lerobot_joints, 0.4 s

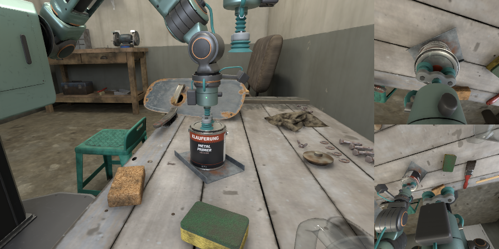R joints 137 -10 20 69 17 -67 5, 631 -73 283, 0 0 -100, 0 -100 0, 40. L joints 130 -11 15 92 6 -37 14, 572 93 101, 1 1 -100, -1 -100 -1, 40. Torso joints 368. Camera 605 -426 286, -15 93 -32, 99 15 -3
{"right_j1.pos": 136.9, "right_j2.pos": -9.7, "right_j3.pos": 20.0, "right_j4.pos": 69.0, "right_j5.pos": 17.3, "right_j6.pos": -66.6, "right_j7.pos": 5.2, "right_grip.pos": 100, "left_j1.pos": 129.8, "left_j2.pos": -11.1, "left_j3.pos": 14.7, "left_j4.pos": 91.7, "left_j5.pos": 6.2, "left_j6.pos": -36.8, "left_j7.pos": 13.6, "left_grip.pos": 100, "t1.pos": 367.6}

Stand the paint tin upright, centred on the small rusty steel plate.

{"right_j1.pos": 138.5, "right_j2.pos": -8.8, "right_j3.pos": 21.5, "right_j4.pos": 74.7, "right_j5.pos": 17.2, "right_j6.pos": -62.6, "right_j7.pos": 5.6, "right_grip.pos": 100, "left_j1.pos": 131.8, "left_j2.pos": -10.6, "left_j3.pos": 14.9, "left_j4.pos": 92.3, "left_j5.pos": 6.2, "left_j6.pos": -38.2, "left_j7.pos": 13.5, "left_grip.pos": 100, "t1.pos": 367.6}
